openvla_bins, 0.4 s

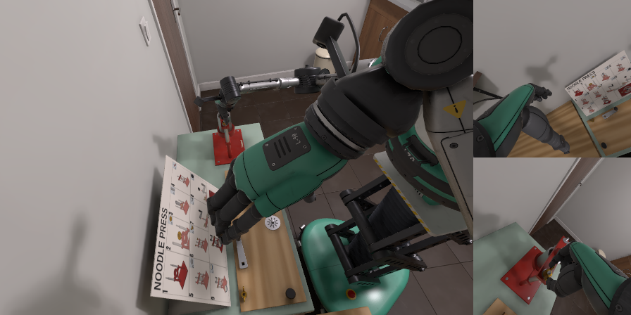R -50 -150 933, 8 65 76, -31 -71 64, 11, tips 9 29 123, 16 65 125, 6 45 64, -10 43 57, -21 41 52. L 38 61 309, 9 65 75, 98 -18 4, 96, tips 15 12 123, 21 -106 124, 4 -106 125, -13 -107 122, -28 -104 102. Base. Camera 837, -9 -65 -75

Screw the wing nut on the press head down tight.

128 128 128 131 155 160 0 128 128 128 128 128 128 128 128 128 128 128 128 128 128 128 128 128 128 128 128 128 255 128 128 128 128 128 128 128 128 128 128 128 128 128 128 128 128 128 128
